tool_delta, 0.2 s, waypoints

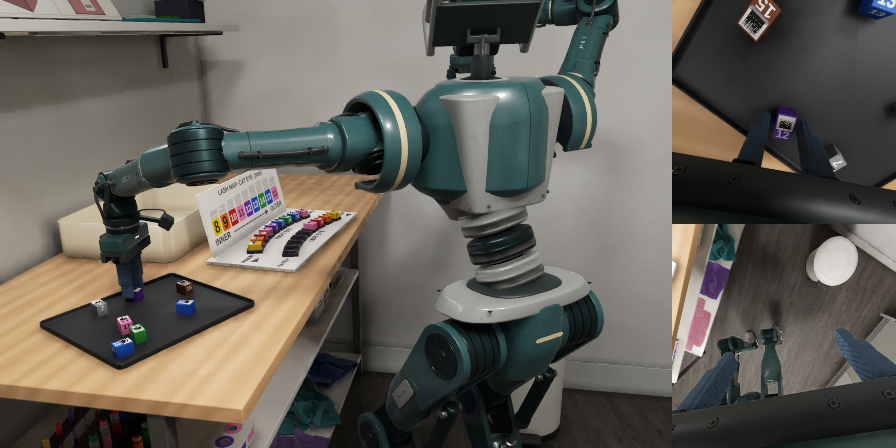R 350 179 1649, 0 100 0, 89 0 46, 110. L -421 465 1130, 1 100 1, -17 1 -99, 31. Base. Camera 1314, -1 29 96, 100 4 0

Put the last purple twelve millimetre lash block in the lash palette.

L500500500500500500485 B500500500
